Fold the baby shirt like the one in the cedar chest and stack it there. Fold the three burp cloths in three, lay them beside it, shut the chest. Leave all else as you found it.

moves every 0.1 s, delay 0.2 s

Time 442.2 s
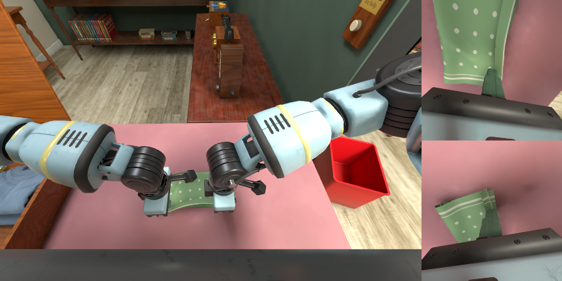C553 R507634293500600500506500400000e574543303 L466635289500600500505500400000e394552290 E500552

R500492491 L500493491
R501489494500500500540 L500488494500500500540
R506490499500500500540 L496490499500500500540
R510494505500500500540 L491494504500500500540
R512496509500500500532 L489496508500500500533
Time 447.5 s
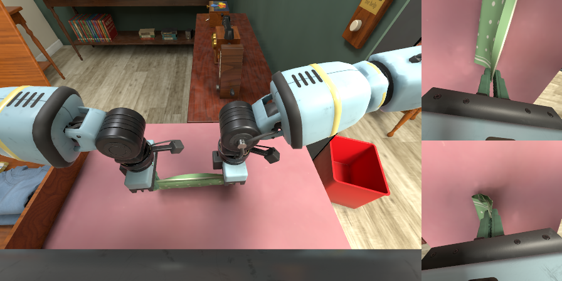C553 R511614306500600500509500400004e583530299 L459614300501600500510500401008e387540285 E500552

R500474508 L499474507
R500478506 L499478506
R500487503 L499487504
hold
hold
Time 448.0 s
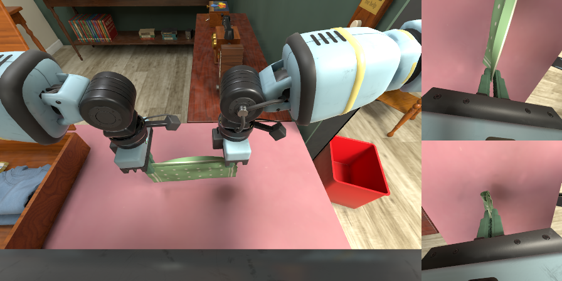C553 R511602309500600500509500400004e584525298 L459602304501600500510500401008e386534284 E500552

hold
hold
hold
hold
hold
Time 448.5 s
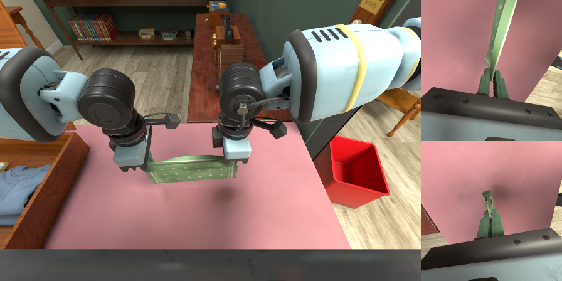C553 R511602309500600500509500400004e584524298 L459602304501600500510500401008e386534284 E500552

hold
hold
hold
hold
hold
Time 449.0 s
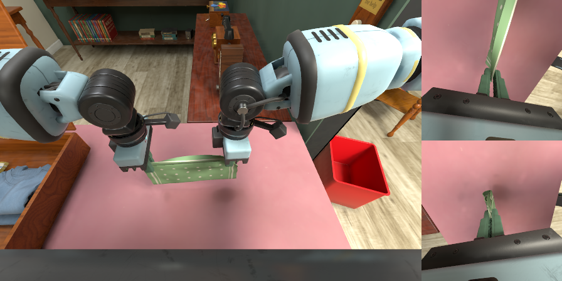C553 R511602309500600500509500400004e584524298 L459602304501600500510500401008e386534284 E500552

R501497500e499496499 L500497500
R501494501500499500500e500493498 L500494499500499501500
R500493505500495500500 L500493497500496501500
R499494509500491500500 L501493493500492500500
R498492513500488500500 L502492491500487500500e501492499
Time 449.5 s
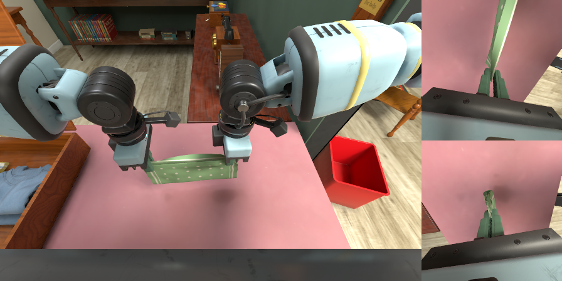C553 R511600310500600500512500401004e584523298 L459600303500600500513500401008e386533284 E500552

R497492515500485500500 L503492489500484500500e501491499
R496492516501483500500 L504492487499483500500e503492500
R495491517501482500500 L506491487499483500500
R494491517500481500500 L507491488500482500500
R493491517500481500500 L508491488500482500500
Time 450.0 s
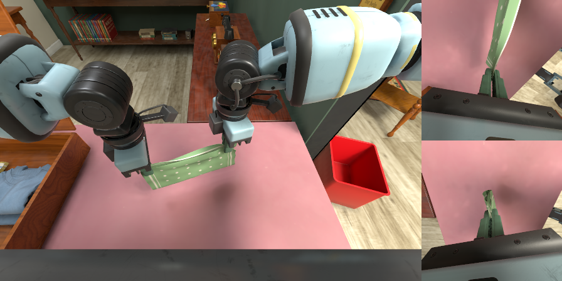C553 R510596317500600500536500407004e583523298 L461596298500600500538500407004e386529283 E500552

R491490517501481500500 L509491488500481500500
R490490516501481500500 L510491489500481500500
R490491515501480500500 L511490490499481500500
R489491515500480500500 L512490490499481500500
R488491514500481500500 L513491491500481499500e511487503
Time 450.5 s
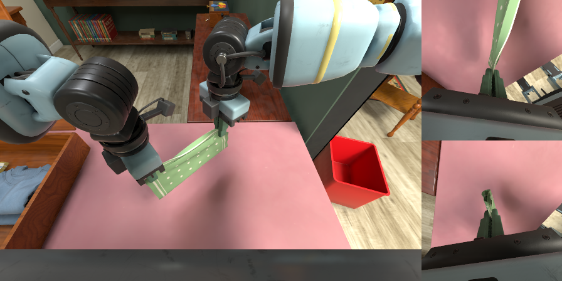C553 R505590327500600500569500428004e576525300 L467591291500600500570500428004e391525285 E500552

R487490513501481500500 L514491492500481499500
R487490512501480500500 L514490492499481500500
R487491511500481500500 L515491494499481500500
R486491510500482500500 L515491495500482500500
R486492508501482500500e483497501 L515491496500482500500
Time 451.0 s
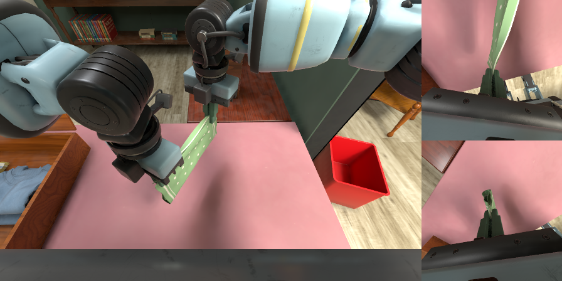C553 R498585334500600500590500457004e567526301 L474586287500600500590500457004e398519288 E500552

R486492507501482501500e484497500 L515491497500483500500
R486491506500483501500 L514492498500483500500
R487492505500484500500 L514493499499484499500
R488493505501485500500 L513493499499485499500
R488493504501486500500 L512493500500486500500
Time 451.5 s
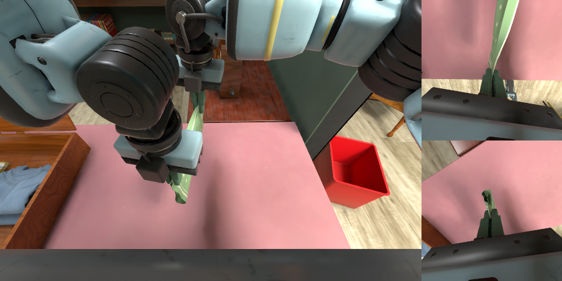C553 R491581337500600500599500485004e560525301 L481582286500600500599500485004e405514289 E500552

R489494503500487500500 L511493500500488500500
R494496502500492500500 L507496500500493500500
hold
hold
hold
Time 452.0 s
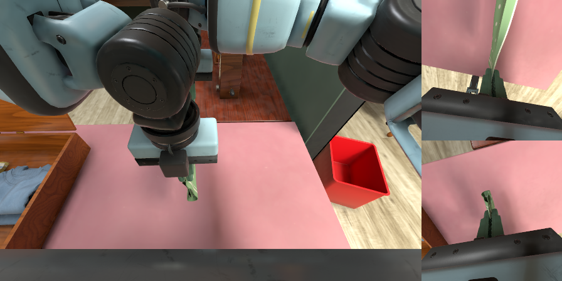C553 R486578338500600500600500506004e553525300 L487578287500600500600500506004e411511290 E500552

hold
hold
hold
hold
hold
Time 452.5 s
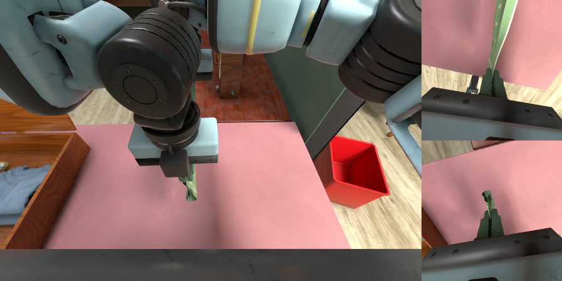C553 R486578338500600500600500506004e553525300 L487578287500600500600500506004e411511290 E500552

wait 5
B500501500
B500503500
B499505500
B499507500
R500500500 B499509500
